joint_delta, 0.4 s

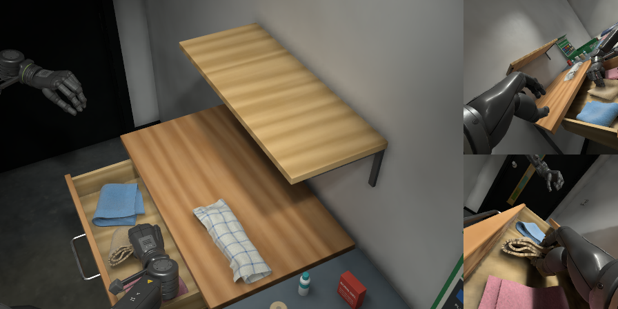R joints 64 43 -82 80 -30 45 81, 488 -73 707, 3 56 -83, 4 83 56, 7, tips 20 32 126, 24 54 127, 6 53 125, -10 43 56, -22 42 51. L joints 60 93 -65 117 -2 24 82, 459 277 920, 43 -52 -74, -48 56 -67, 26, tips 15 -26 124, 24 -67 125, 6 -67 125, -10 -40 66, -22 -39 59. Torso joints 189. Base. Camera 348 -911 1771, 32 66 -68, 89 -45 -1

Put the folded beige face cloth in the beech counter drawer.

R500499500499500500500521t495490499i500517500m500519500r500498508l501498506 L500500500500500500500499t500500500i500500500r500500500l501500499
